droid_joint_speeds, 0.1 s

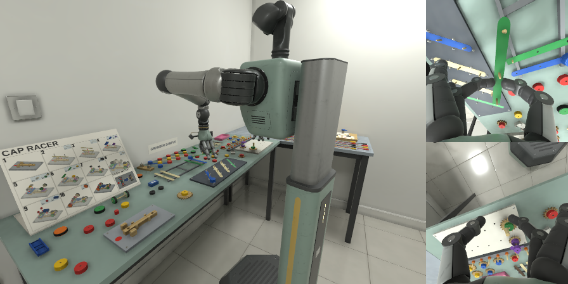R joints 114 90 -121 126 -84 -4 41, 348 -443 113, 1 0 -100, 11 99 0, 41, tips 0 -31 145, 23 102 129, 0 28 146, -23 102 129. L joints 96 11 -110 96 -72 8 -22, 467 20 81, -9 2 -100, 96 -28 -9, 9, tips 0 16 129, 23 -89 139, 0 -10 130, -23 -87 142. Torso joints 743. Base. Camera -343 751 460, 69 -67 -27, -70 -71 -1

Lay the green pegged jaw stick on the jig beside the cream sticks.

[0.00, 0.00, 0.00, 0.00, 0.00, 0.00, 0.01, 0.67, 0.000, 0.000, 0.000, 0.000, 0.000, 0.000, 0.000, 0.000, 0.000, 0.000, 0.000, 0.000, -0.35, -0.42, 0.47, -0.11, -0.17, -0.29, 2.46, 1.00, 0.000, 0.000, 0.000, 0.000, 0.029, 0.018, 0.000, 0.000, 0.000, 0.000, 0.000, 0.000, 0.000, 0.000, 0.000, 0.00]
